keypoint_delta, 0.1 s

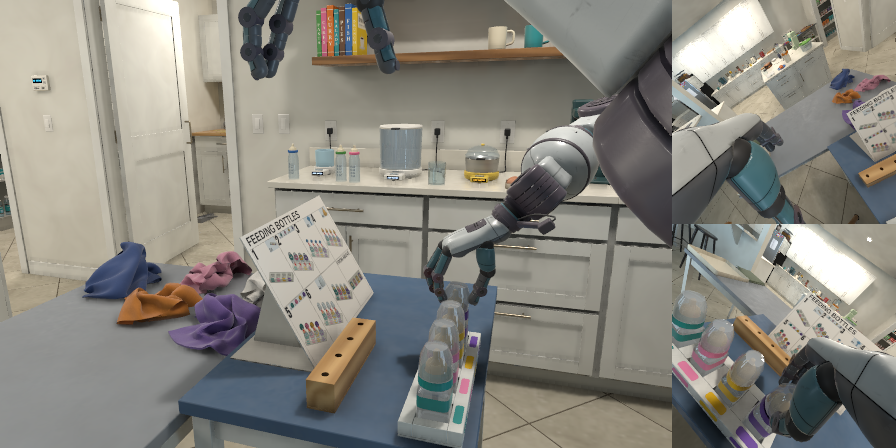R 237 403 975, -12 99 6, -99 -13 8, 42, tips 21 25 153, 30 87 154, 6 88 154. L -13 -32 602, 0 100 0, 96 0 -29, 119, tips 22 14 152, 30 -130 154, 6 -130 154. Base. Camera 535, 0 25 97, 100 2 0

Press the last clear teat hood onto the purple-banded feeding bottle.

R487501504506496494535508492t501518497i499489497m500493498 L500500500 B500500500
